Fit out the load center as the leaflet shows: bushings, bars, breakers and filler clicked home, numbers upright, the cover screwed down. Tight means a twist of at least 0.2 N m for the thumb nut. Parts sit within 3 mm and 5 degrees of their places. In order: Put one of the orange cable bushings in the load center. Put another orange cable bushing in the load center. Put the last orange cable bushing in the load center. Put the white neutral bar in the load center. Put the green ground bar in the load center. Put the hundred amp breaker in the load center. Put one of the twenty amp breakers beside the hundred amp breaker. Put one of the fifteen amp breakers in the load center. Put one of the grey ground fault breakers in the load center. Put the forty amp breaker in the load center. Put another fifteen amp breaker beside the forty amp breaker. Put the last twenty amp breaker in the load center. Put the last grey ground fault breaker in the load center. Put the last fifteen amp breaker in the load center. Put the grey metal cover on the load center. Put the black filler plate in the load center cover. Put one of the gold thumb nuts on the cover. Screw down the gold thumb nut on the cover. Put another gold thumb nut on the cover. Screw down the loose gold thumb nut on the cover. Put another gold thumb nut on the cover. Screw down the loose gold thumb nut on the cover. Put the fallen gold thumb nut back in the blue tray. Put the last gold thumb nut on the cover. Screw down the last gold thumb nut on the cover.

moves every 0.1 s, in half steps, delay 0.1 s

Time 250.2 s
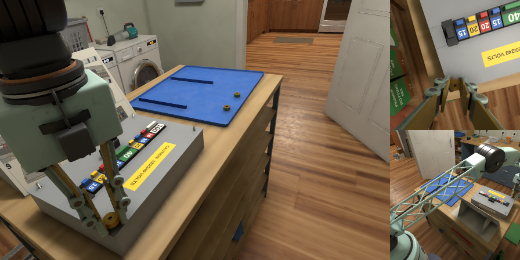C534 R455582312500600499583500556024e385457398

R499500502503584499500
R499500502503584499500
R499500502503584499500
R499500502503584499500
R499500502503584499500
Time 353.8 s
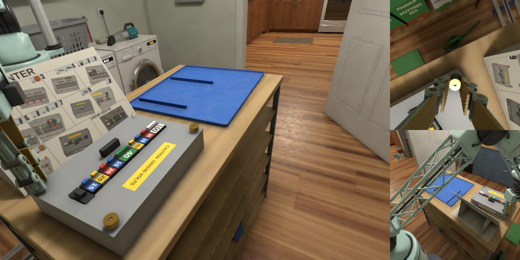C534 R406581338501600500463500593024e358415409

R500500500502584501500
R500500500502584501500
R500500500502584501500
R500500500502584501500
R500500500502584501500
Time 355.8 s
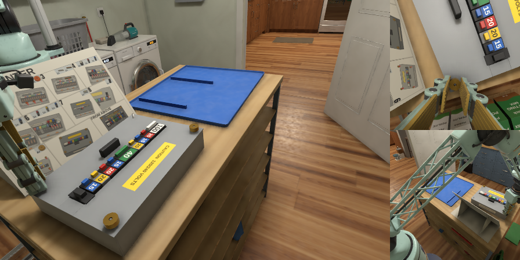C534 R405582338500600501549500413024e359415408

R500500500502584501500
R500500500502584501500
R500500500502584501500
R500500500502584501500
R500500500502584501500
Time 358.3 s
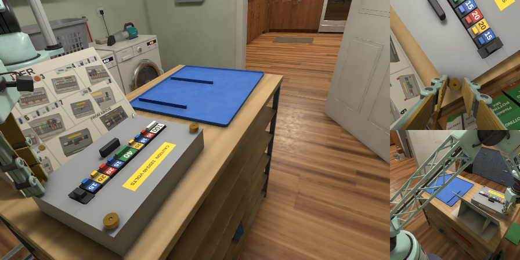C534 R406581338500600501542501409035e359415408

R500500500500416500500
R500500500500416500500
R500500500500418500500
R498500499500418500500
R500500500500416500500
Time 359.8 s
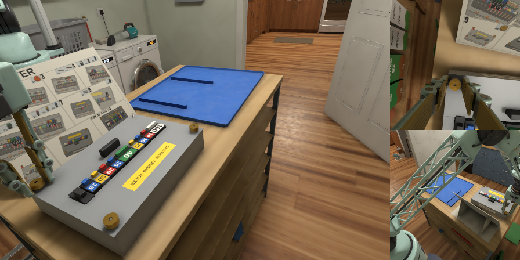C534 R406582338500600501542499591035e359415408

R500500500499416497500
R500500500500416500500
R500498500500418500500
R500500500500418500500
R500500500499416497500
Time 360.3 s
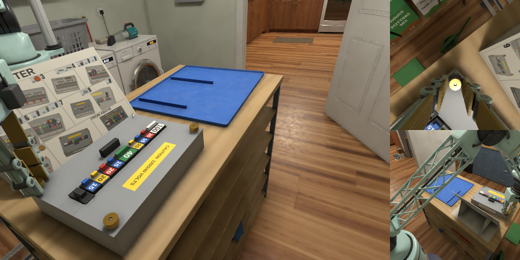C534 R406581338500600501469499595035e359415408

R500500500501416498500
R500500500500416500500
R500498500498416499500
R500500500498416499500
R500500500500416500500
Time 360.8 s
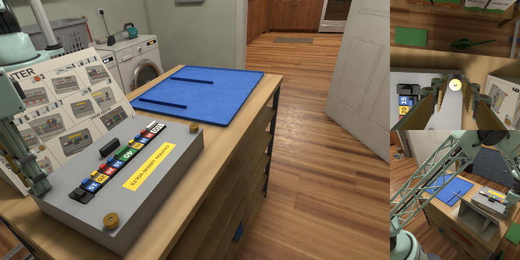C534 R406581338500600501412500548035e359415408

R500500500500418500500
R500502500500438500500
R499498502500470500500
hold
R500500500
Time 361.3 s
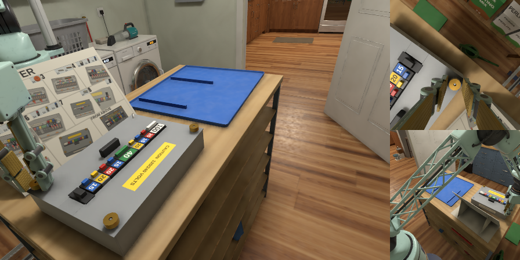C534 R406581338500600501400500498035e359415409

R498500499501500498465
hold
R500500500
hold
hold
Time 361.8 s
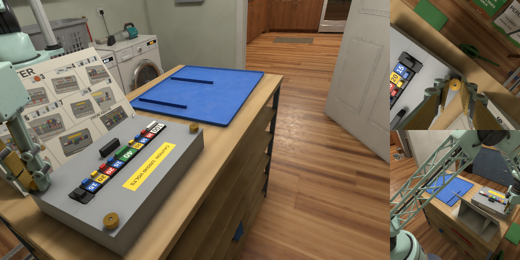C534 R406581338501600501400501498024e358415408

R500500500499522502500
R500500500499554502500
R500500500499578502500
R500500500502584501500
R500500500502584501500
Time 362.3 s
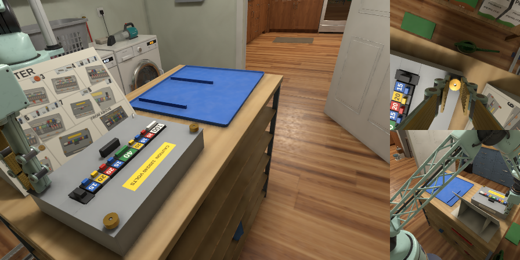C534 R406581338501600501407501538024e358415408

R500500500501584503500
R500500500501584503500
R500500500501584503500
R500500500502584501500
R500500500502584501500
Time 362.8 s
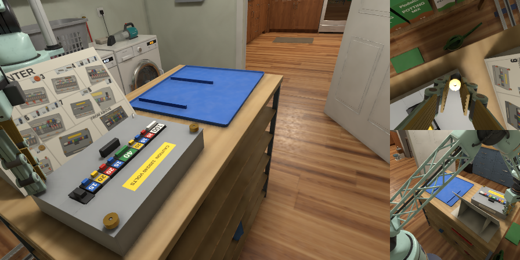C534 R406581338501600500458500591024e358415409

R500500500502584501500
R500500500502584501500
R500500500502582501500
R500500500502584501500
R500500500502584501500
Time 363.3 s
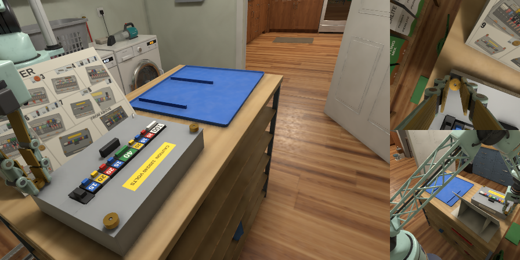C534 R406581338501600500531500595024e358415409

R500500500502584501500
R500500500502584501500
R500500500503584499500
R500500500503584499500
R500500500502584501500
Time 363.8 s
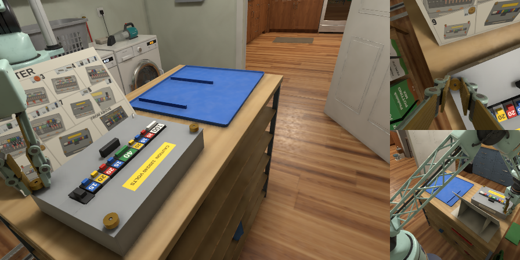C534 R406581338500600500588500547024e359415409

R500500500502584501500
R500500500502584501500
R500500500502584501500
R500500500500584500500
R500500500500584500500
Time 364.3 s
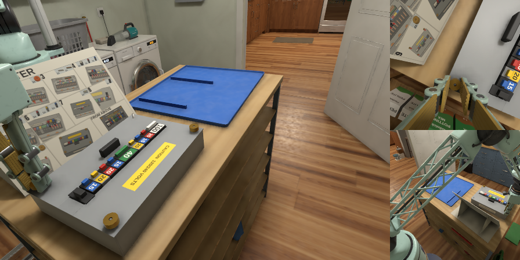C534 R406581338500600501597500474024e359415408

R500500500502584501500
R500500500502582501500
R500500500502584501500
R500500500502584501500
R500500500502584501500
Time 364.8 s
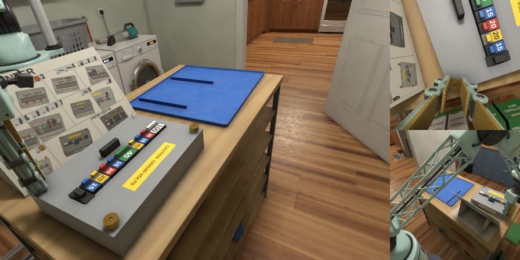C534 R406582338501600501552500415024e358415408

R500500500502584501500
R500500500502574501500
R500500500502552501500
R500500500502536501500
R500500500502530501500
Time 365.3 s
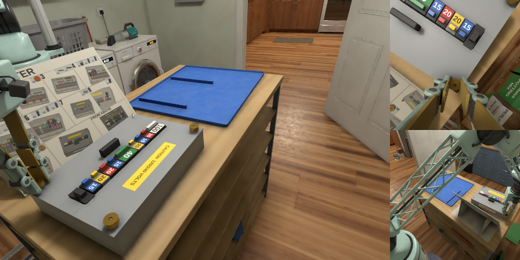C534 R406582338501600500494500400024e358415409

R500500500502528501500
R500500500502528501500
R500500500502528501500
R500500500502528501500
R500500500502544501500
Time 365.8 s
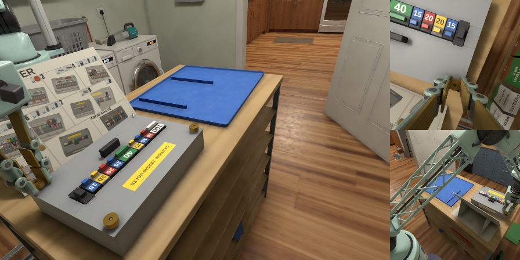C534 R406582338501600500468500405024e358415409

R500500500502566501500
R500500500502572501500
R500500500502546501500
hold
hold
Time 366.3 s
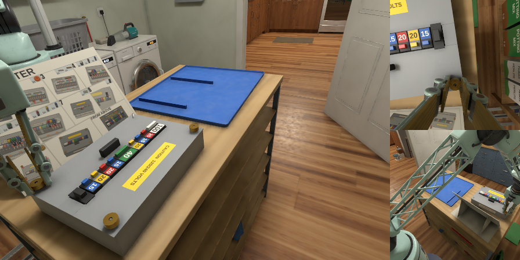C534 R406582338500600500430500429024e359415409

R500500500502500501511
hold
hold
hold
hold
